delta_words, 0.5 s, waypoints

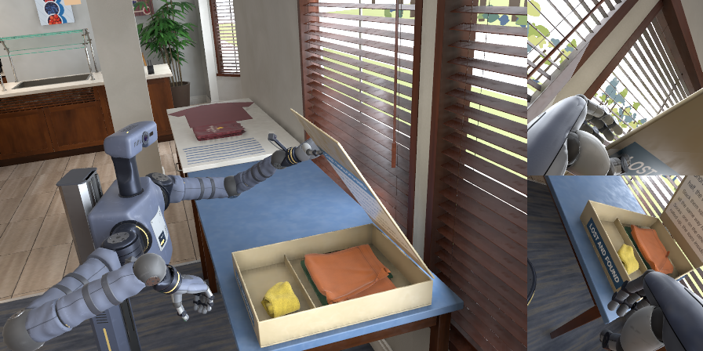R -253 760 974, 0 100 0, 61 0 79, 26, tips 15 26 124, 21 67 125, 4 68 125, -12 67 122, -28 70 109. L 159 515 1460, 36 -9 -93, -79 49 -36, 26, tips 15 -26 124, 21 -67 125, 4 -67 126, -13 -68 122, -28 -70 109. Base. Camera 938, -3 38 93, 100 9 0

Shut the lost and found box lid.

R right 0 open 1t500499500i500500500m500501500r500500500l500500500 L left 70 down 30 near 17 tipaway 9 cw 7 tipright 9 close 2t501498499i500500500m500500500r500499500l500500500 B500500500
